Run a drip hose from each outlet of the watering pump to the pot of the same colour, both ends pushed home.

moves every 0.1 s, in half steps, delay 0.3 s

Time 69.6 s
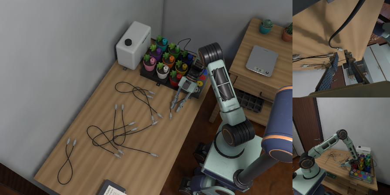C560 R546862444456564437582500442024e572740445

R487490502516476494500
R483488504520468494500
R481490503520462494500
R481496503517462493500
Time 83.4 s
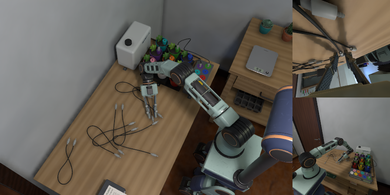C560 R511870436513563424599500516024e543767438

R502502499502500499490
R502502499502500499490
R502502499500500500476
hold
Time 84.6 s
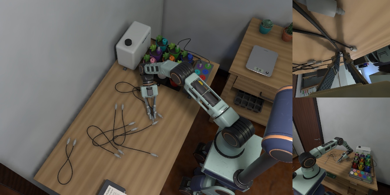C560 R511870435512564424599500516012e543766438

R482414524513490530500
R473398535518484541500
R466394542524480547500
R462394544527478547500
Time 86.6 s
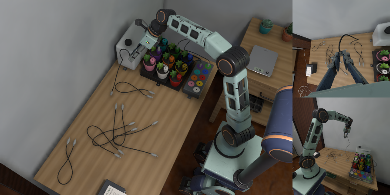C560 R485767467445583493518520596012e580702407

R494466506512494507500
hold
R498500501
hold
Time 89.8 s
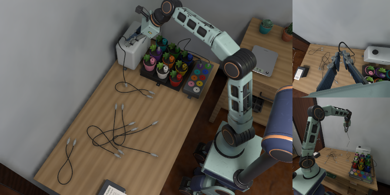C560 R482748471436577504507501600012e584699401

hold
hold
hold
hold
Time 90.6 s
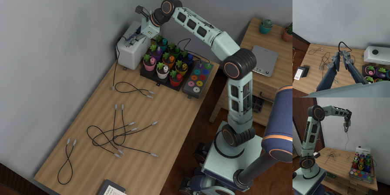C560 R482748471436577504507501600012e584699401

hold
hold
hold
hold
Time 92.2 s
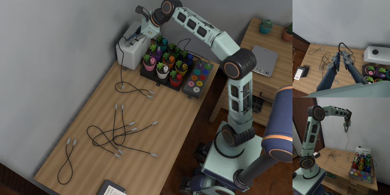C560 R482748471436577504507501600012e584699401

hold
hold
hold
hold
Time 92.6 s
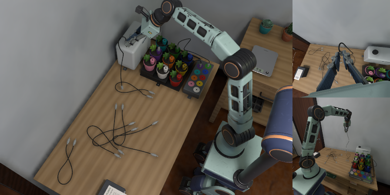C560 R482748471436577504507501600012e584699401

hold
hold
hold
hold
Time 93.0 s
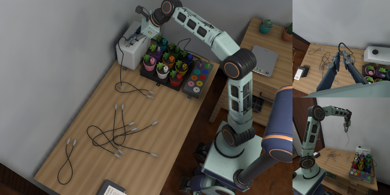C560 R482748471436577504507501600012e584699401

hold
hold
hold
hold
R519520492
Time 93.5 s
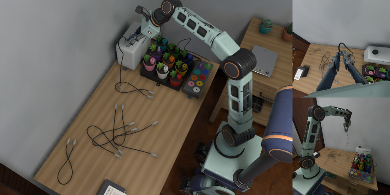C560 R482748471436577504507501600012e584699401

R539544483498498501500
R564564469491496501500
R584574460479496497500
R599554453457496493500
R607522448437494492500
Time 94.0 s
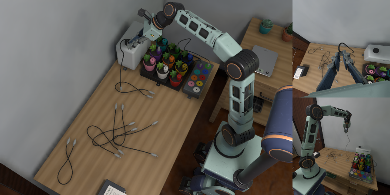C560 R486752469436577503507501600012e586697399

R615498442428494493500
R616484444432494495500
R617492448446494498500
R619514461462494501500
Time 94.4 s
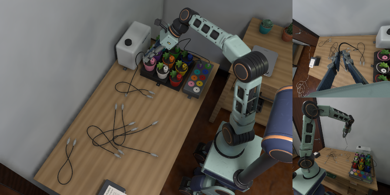C560 R503763460437576485505523597012e592696397

R605554487484496506500
R586590517503496508500
R571606541517498508500
R567600556529500507500
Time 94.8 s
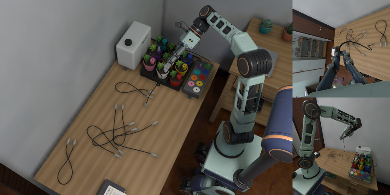C560 R528762448438563453503562579012e597697400

R570592564532500505500
R572586572531500503500
R571580577524500500500
R572578579521500498500
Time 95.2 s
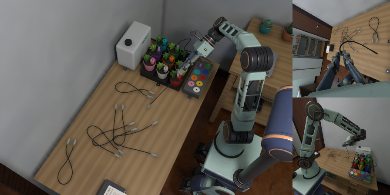C560 R547783455434561456497555583012e601700408

R573578581518500495500
R572576579517500496500
R572578579521500495500
R575580580526500495500
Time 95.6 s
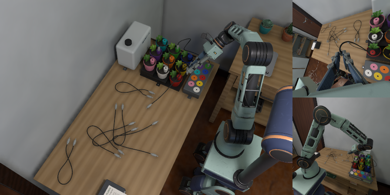C560 R563801471433567468495539592012e606706420

R575580575529500497500
R572580572533502499500
R572584572533502499500
R568586570528502498500
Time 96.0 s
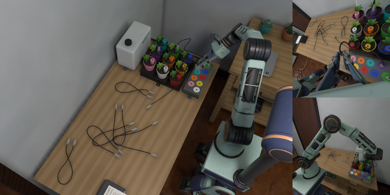C560 R579818488435573478495525597012e612717432

R556582559516502499500
R541572543
R521560524
R507544510502500499500
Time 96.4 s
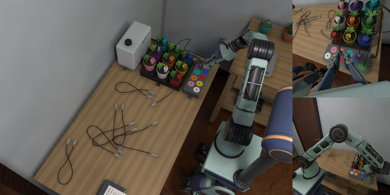C560 R593834501436576493495506600012e622728441

R501522502
R500508500
hold
hold
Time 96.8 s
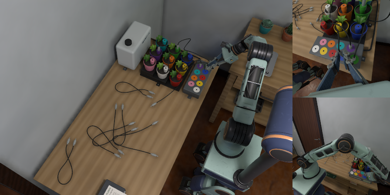C560 R601850509436576496496501600012e626740447

hold
hold
R500498500
hold
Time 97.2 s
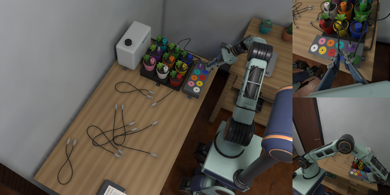C560 R601851508436577496496501600012e626740447

R500498500
hold
hold
hold
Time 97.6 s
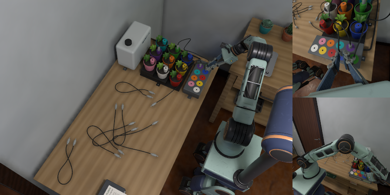C560 R601851508436577496496501600012e626740447

R499504498
R499510498501500502500
R499512498
R500510500
R500512500
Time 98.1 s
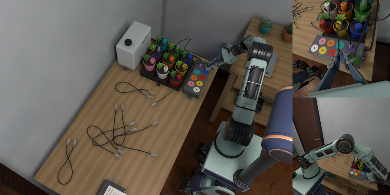C560 R601851508436577496496501600012e626740447

R500514500
R502520499501500497500
R502528499499500496500
R502536499498500494500
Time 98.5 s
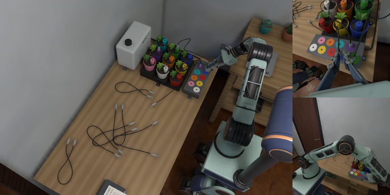C560 R601854508435576497496501600012e627742448

R503544498497500492500
R502546496
R502540496
R502542496
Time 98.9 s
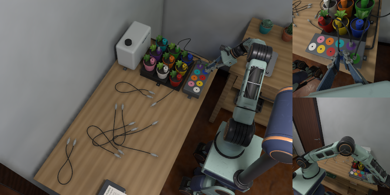C560 R601856508435576497495501600012e627744449

R502538496
R502516499499500496500
R501496502502500499500
R499492503
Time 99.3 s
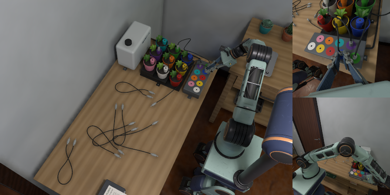C560 R601857508435576496495501600012e627745449

R499492503501500502500
hold
hold
R500496500501500502512
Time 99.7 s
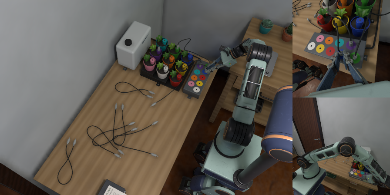C560 R601857508436576496495501600012e628744448

R500498500
hold
R502500499500502500500
R514480500494504499500
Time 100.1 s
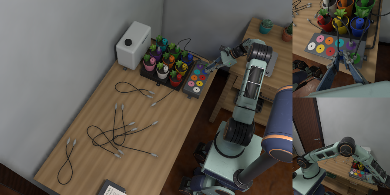C560 R601856508435576497495501600018e628744449

R529452500489508498500
R532418500479518497500
R525394498469528497500
R506392494462536494500
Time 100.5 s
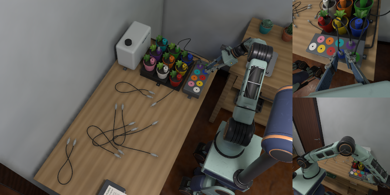C560 R603853508435576496497503600024e628743448

R485400488457540493500
R461424478455542494500
R446448469452544493500
R434468462453544491500
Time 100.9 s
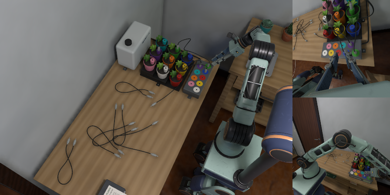C560 R606832507437577493521526594024e625733443

R423482458454542490500
R418494454456542491500
R414502451454542490500
R411508449456542488500
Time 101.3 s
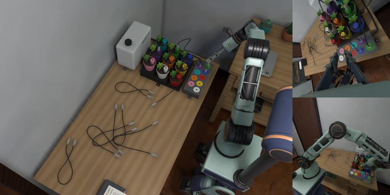C560 R594821500438577487550552569024e615724438

R411512449458542487500
R411516446457542486500
R413520450457540486500
R414526451458540485500
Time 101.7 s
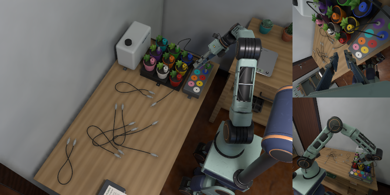C560 R575822490439577481571564530024e604718434

R416534453458542485500e445504494
R418540454457542483500
R422548456457542483500
R430558460459542482500
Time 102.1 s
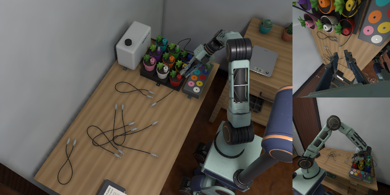C560 R556827479441576475580558487024e593716431

R433568461459542482500
R435574464461540481500
R441578465462538480500
R449572471469534482500
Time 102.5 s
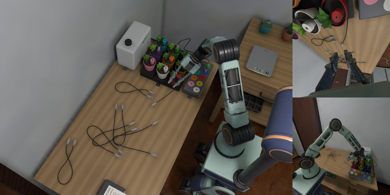C560 R539838470442575469576536446024e581720432

R460564476476528485500
R472550483482520491500
R479538487488512493500
R488520493495506496500
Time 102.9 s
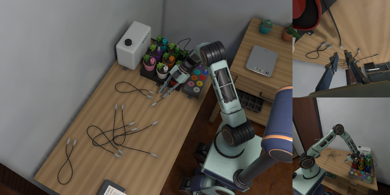C560 R527854463443574464561509421024e571730437

hold
hold
hold
R492508496
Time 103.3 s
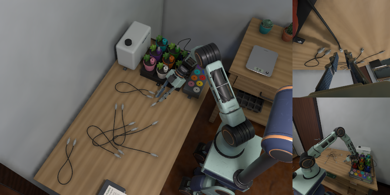C560 R523861461444574463555500416024e567736440

R483518492
R478524488
R479522490
R482520491
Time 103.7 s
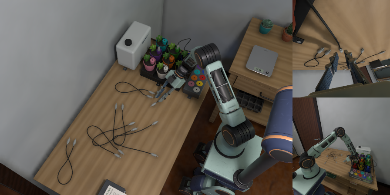C560 R522862460444574463555500416024e567736440

R483520490
R486518490
R491514494
R496506498
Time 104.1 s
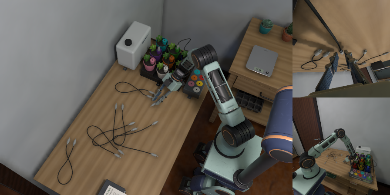C560 R518867458444574463555500416024e564739440

hold
hold
R500500500500500500476
hold
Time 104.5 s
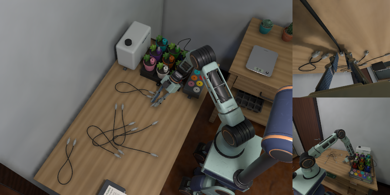C560 R516869457444574463555500416024e563741441

hold
hold
hold
hold
hold
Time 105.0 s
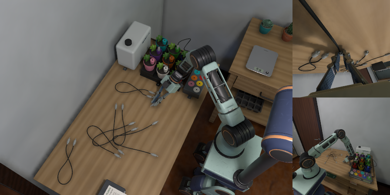C560 R516869457444574463555500416013e563741441

hold
R503472505504500499500
R509440511512498497500
R525410527519494492500
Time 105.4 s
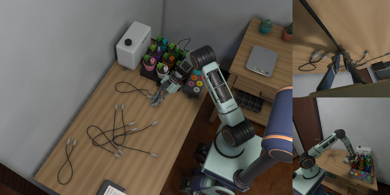C560 R516869457444574463555500416012e563741441

R538396542522490490500
R548392554524490489500
R553390561524490489500
R556392561524490489500
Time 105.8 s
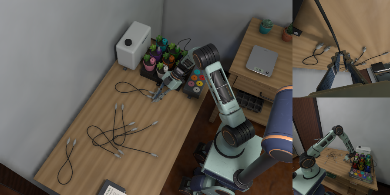C560 R519858460446578469556506417012e565730434

R555396560523488487500
R556394559523488484500
R556394554522488483500
R556390551520486484500
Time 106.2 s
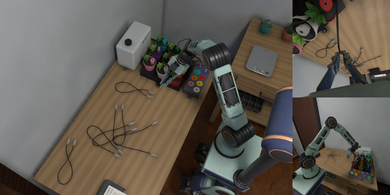C560 R528837470454586479562514423012e570715422

R558392548520486484500
R560388546520488484500
R560392539520488484500
R563400544520484484500
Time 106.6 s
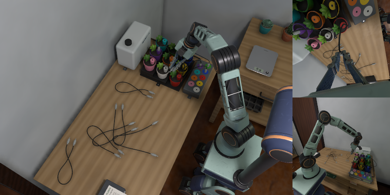C560 R542811483467594491572519433012e576706412

R567412554522484483500
R566450574527482482500
R563490590531482482500
R551538598531484482500
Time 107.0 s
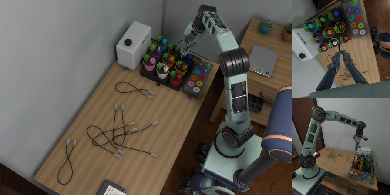C560 R556788493478598504580520444012e581701405

R539570594531486482500
R527598576533488480500e470520523
R516614552534488479500
R501628519536490478500
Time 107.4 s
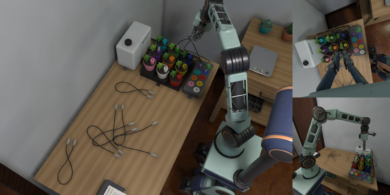C560 R570784511490597522589518459012e581703409

R491636489533492478500
R482636473530492480500
R479634473525492481500
R490610499519494485500
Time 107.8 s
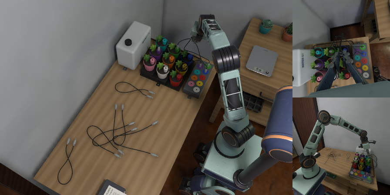C560 R574808523502590543595512471012e574707412

R498576530513496487500
R507540543507498493500
R508516540
R506502523502500499500
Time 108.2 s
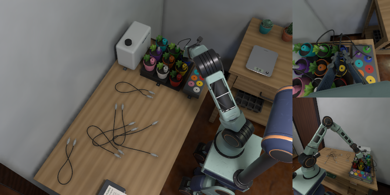C560 R571834520511579560597503478012e558717415

hold
hold
hold
hold
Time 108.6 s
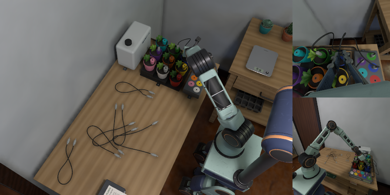C560 R572839528514577563598500478012e555724421

R500502500
hold
R501502502
hold
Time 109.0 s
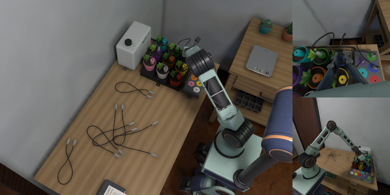C560 R572839528514577563598500478012e555724421

R500502500
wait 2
R502506499
R503510498
R503512498
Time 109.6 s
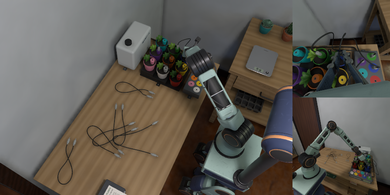C560 R572840528514577563598500478012e555724422

R502512499
R500512500
R500514500
R499522498496500501500
